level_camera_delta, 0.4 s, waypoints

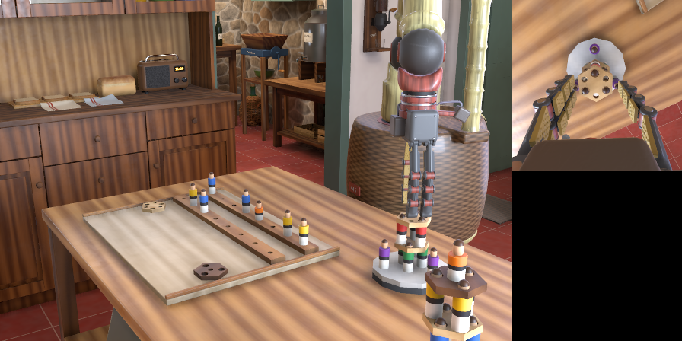R 292 379 1093, 0 100 -1, -4 1 100, 67. Base. Camera 537, 0 28 96, 100 2 0

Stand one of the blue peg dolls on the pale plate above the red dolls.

R397491601500495500467 B500500500
